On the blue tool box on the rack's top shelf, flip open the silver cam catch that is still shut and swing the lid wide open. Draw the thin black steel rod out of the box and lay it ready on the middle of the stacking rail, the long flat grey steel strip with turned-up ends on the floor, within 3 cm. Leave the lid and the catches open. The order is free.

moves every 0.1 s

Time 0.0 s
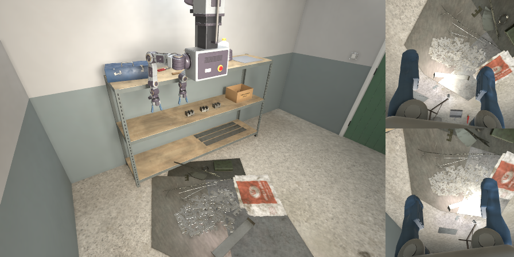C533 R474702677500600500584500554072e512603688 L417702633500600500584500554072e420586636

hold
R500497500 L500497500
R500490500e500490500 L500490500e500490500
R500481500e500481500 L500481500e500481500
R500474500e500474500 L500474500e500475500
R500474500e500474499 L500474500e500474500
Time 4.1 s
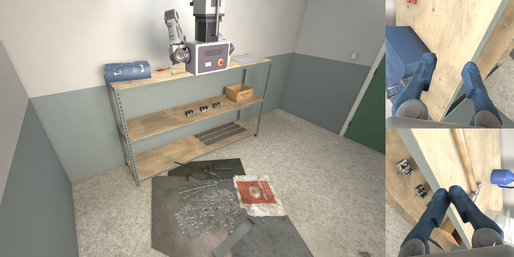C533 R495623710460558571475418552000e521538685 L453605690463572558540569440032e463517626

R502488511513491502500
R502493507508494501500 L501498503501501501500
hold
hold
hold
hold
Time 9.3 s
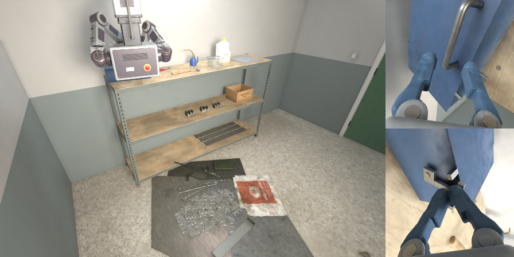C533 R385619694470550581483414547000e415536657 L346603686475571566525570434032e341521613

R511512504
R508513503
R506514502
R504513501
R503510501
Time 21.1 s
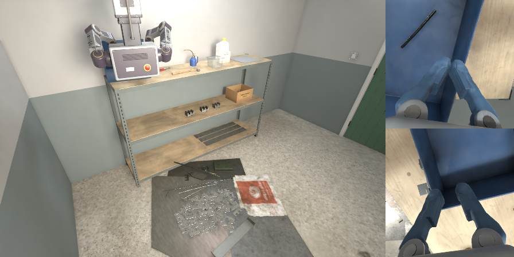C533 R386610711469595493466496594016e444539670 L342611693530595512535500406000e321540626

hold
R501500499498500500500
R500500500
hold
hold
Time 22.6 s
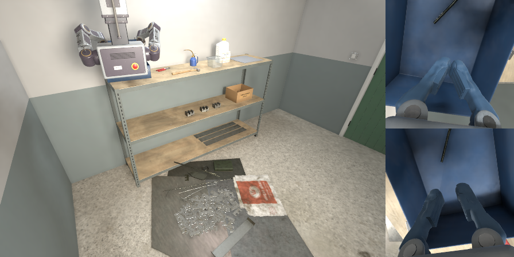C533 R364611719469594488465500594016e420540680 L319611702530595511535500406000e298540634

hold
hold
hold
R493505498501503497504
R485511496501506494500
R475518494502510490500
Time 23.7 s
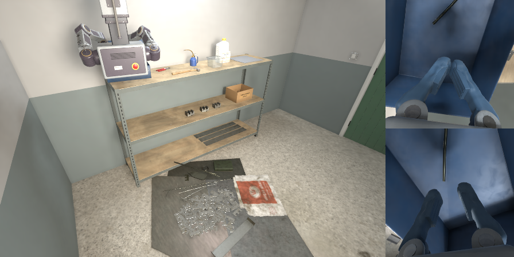C533 R350622715488599496486502599020e397548676 L319611702530595511535500406000e299540634

R473534493503510490500
R483536495502507494500
R492534498
R497528499
R499517500501500500500
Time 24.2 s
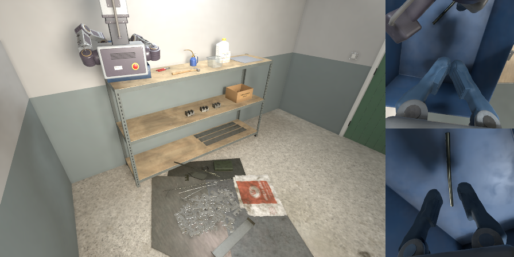C533 R341637712500600499499501600020e384561673 L319611702530595511535500406000e299540634

hold
hold
hold
hold
R500506500
R500512500
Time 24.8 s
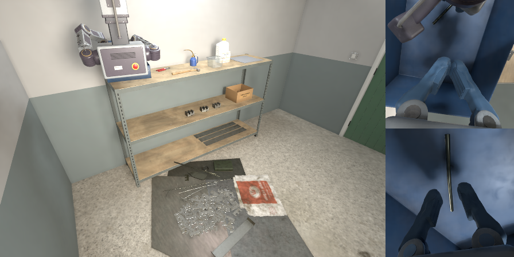C533 R341639713500600500498500600020e384562673 L319611702530595512535500406000e299540634

R500517500
R500517501
R500515500
R500512500 L501501500
R500509500 L503506501500500501500
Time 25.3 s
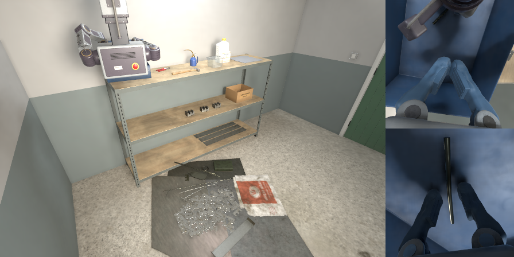C533 R341646712500600500498500600020e384567673 L319611702530595512535500406000e299540634

R500507501500500500480 L507514502499500502500
L511522504498500504500
L515528505498499505500
R502505500500496500500 L517530505498499506500
R504504498500492500500 L517531505498499506500
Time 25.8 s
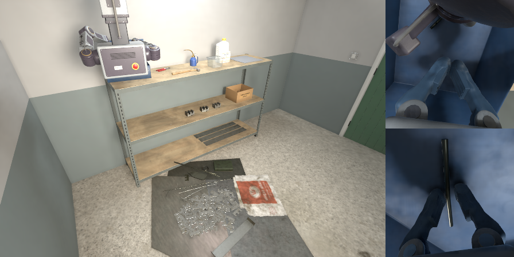C533 R341647713500600500498500600009e383567673 L324620704525596509535500406000e304544639

R507504498500487500500 L515528504498500505500
R510503498500485500500 L512523503499500504500
R512503498500483500500 L508514502
R511503498500482499500
R510503498500484499500
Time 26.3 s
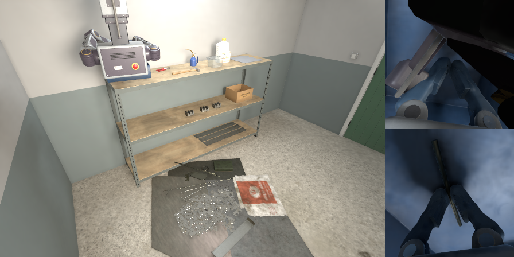C533 R345647713500600500476499597003e386563675 L328629705520598507536500407000e310550643

R508503498500487499500
R506503498499491500500
hold
hold
hold
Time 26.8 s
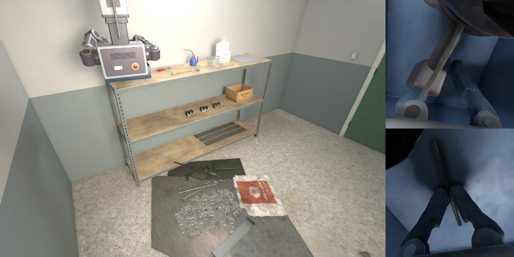C533 R346647712500600500464500593003e387561675 L328629705520598508536500407000e310550643

R500500500
R500497500500500500514 L501501500
R499496500499500503508 L503507501
R498498499497500507500 L505513502
R497497500496501513500 L509521504500501500500
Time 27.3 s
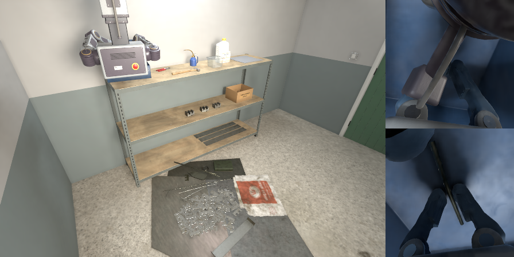C533 R346646712497600499464500593014e389560676 L329631705520598508536500407000e310551644

R497497500494501516500e531498518 L511525505
R497496499493501518500 L511527506500501500500
R497496499493501519500 L509525505500501500500
R497496500494501517500 L505522503
R497497500495501514500 L502519501
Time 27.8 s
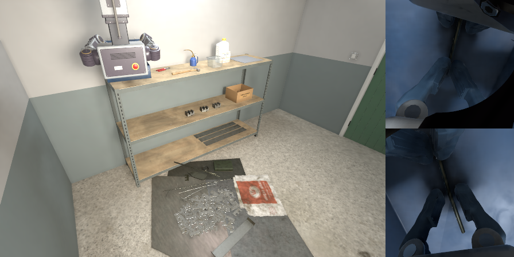C533 R345645712472596490466500594014e402560683 L333641708520598507534500406000e314559647

R498498500497500509500 L500515500
L500511500
R500500500 L500509500
L500508500
L500507500
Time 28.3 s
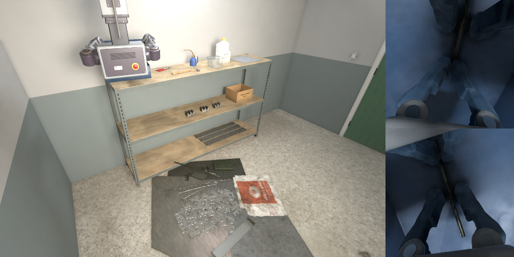C533 R344644712465593487466500594014e406561685 L333646708520598507534500406000e314563648

L500508500
L499508499500500499500
L499508498501500498500
L498508497501500497500
L497508497501500497500
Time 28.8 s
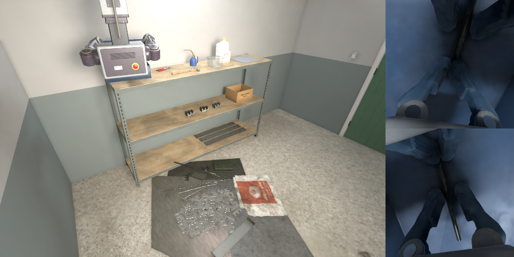C533 R344644712465593488466500594014e406561685 L333646708522597508534500406000e313563648

L496508497501500497500
L496508497501500497500
hold
L498507498
hold
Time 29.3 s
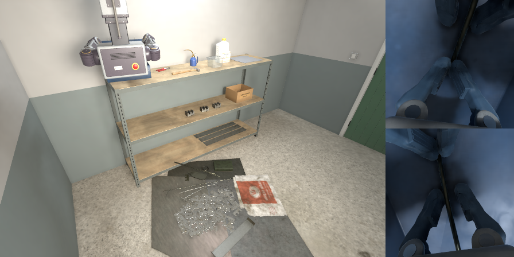C533 R344644712465593487466500594014e406561685 L332646707526596510534500406000e310563647

hold
hold
R500500499500500500486
hold
hold
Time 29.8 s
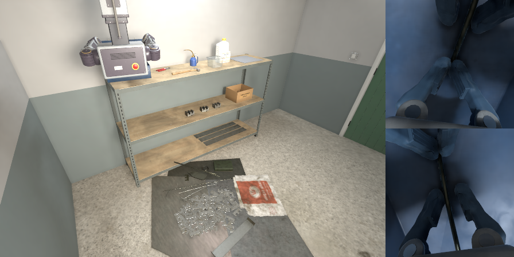C533 R344644712465593488466500594013e406561685 L332646707526596509534500406000e309563647

hold
hold
hold
hold
hold
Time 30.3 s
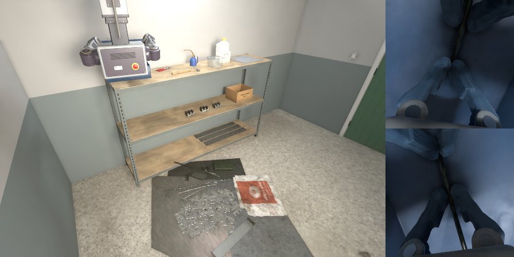C533 R344644712465593488466500594004e406561685 L332647707526596509534500406000e309563647

hold
hold
L498499499
R500499500 L496491498
R500495500 L493478497
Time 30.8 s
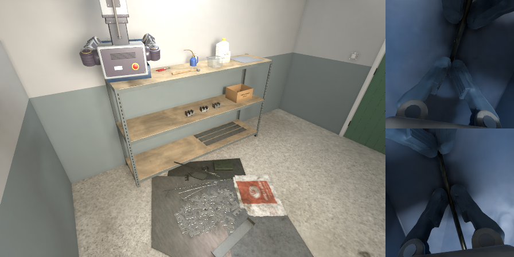C533 R344644712465593487466500594004e406561685 L331645707526596509534500406000e309562647

R500490500 L491463496
R501483500 L490451494
R502476499 L490442493
R503465500 L490437492
R504456500 L490436490499500500500e493463479
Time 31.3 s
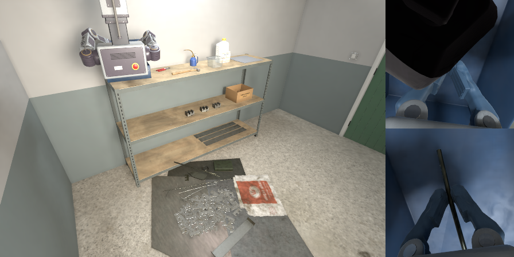C533 R345634712465593488466499594004e408555684 L327623704526596510534501406000e306547641

R506450501 L489442481498500502500e491463475
R507447500 L489450470498500503500e491462470
R508447498 L489466455497500506500e490461464
R511450494 L490482443496499508500e489464461
R520458486 L490494436495499509500
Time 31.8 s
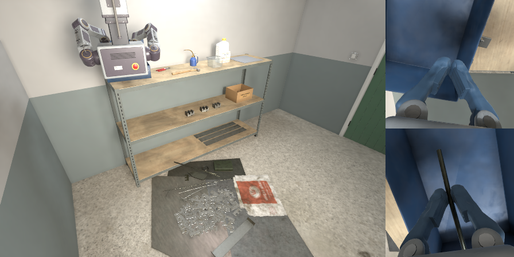C533 R349612711464593488466499594004e413542679 L322606688519598508535501406000e301531627

R531469477 L491499435495499509500
R539483469e547479488 L492500442496500508500
R543492464 L493500452496500507500
R544498462 L495500470497500505500
R544500462 L498500485
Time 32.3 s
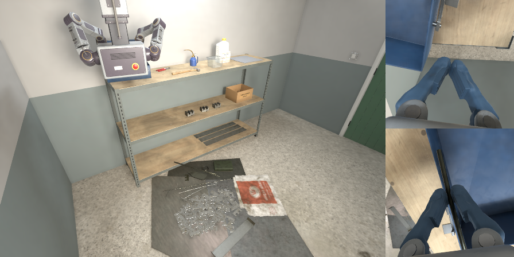C533 R365606697464593488466499594004e432533674 L319606667509600504536501407000e298522613

R539501466
R532501472
R520501482
hold
hold
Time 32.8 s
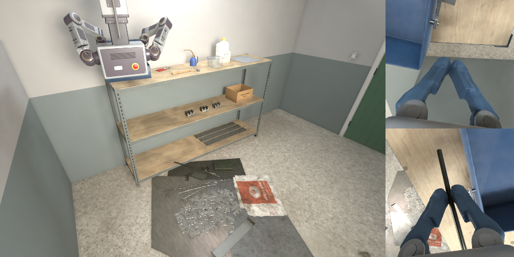C533 R376606688465593488466499594004e446531669 L320606667508600503536500407000e298522613

hold
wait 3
B498499500
B494498501
B489496502
B484494503
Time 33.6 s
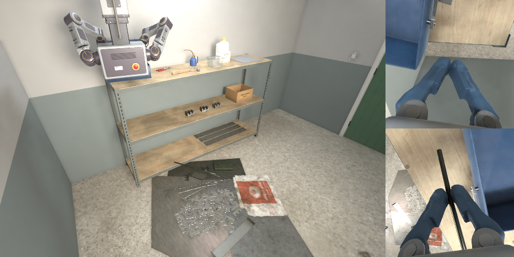C533 R377606687465593487466500594004e447531667 L321606665508600503536500407000e300522611

B479492504
B474491505
B470490506
B466488507
B462486508
